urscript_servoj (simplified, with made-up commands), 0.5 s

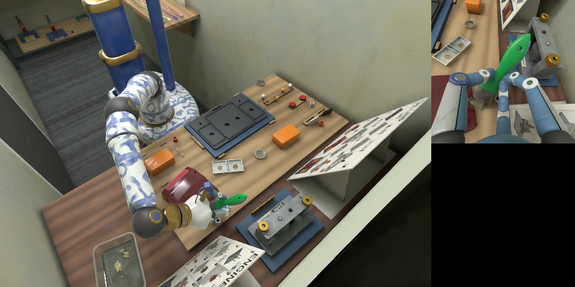R joints 41 60 34 51 24 86 6, 643 -82 871, 13 80 -58, 89 -35 -29, 9, tips 0 -24 145, 4 5 145, -6 4 144. Torso joints 365. Base. Camera 882 -289 1574, -49 37 -79, 63 78 -2
servoj([0.7166, 1.0447, 0.5894, 0.8971, 0.4253, 1.4984, 0.1031])
rq_move(239)
set_thumb([0.000, -0.024, 0.145])
set_index([0.004, 0.005, 0.145])
set_middle([-0.006, 0.004, 0.144])
set_torso([0.365])
set_base([0.000, 0.000, 0.0000])

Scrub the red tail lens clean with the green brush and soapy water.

servoj([0.8740, 0.8342, 0.6313, 1.2946, 0.4925, 1.3645, 0.0032])
rq_move(186)
set_thumb([0.000, 0.011, 0.124])
set_index([-0.032, -0.019, 0.103])
set_middle([0.030, -0.017, 0.105])
set_base([0.000, 0.000, 0.0001])
